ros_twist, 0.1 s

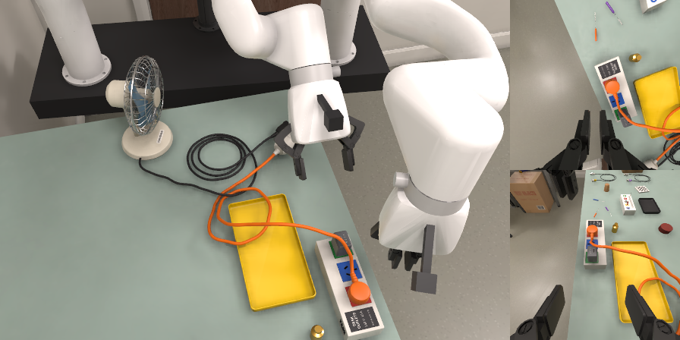R 562 189 143, 74 8 -67, 11 -99 0, 80. L 760 267 176, 8 -3 -100, -27 -96 0, 13. Camera 1047 13 818, -59 6 -81, 11 99 -1

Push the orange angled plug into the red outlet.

finished: true
